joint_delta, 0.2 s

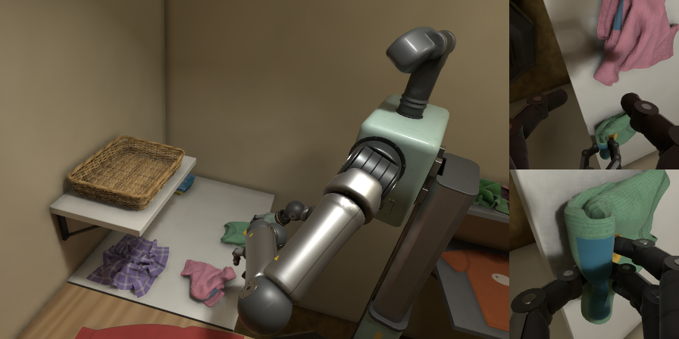R joints -12 9 -40 97 32 -46 -6, 445 -60 843, 60 6 -80, 77 25 59, 4, tips 0 -10 145, 23 24 147, 0 12 148, -23 24 147. L joints 15 67 -61 134 -41 -55 -60, 332 222 954, 35 -11 -93, 94 7 34, 51, tips 0 35 145, 23 -102 129, 0 -33 147, -23 -102 129. Torso joints 935. Base. Camera 1 925 1833, 38 -76 -53, -85 -52 13

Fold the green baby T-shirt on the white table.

R462523494494489613537496t500504499i500500500m500492497r500500500 L500500500500500500500501t500500500i500500500m500499500r500500500 B500500500
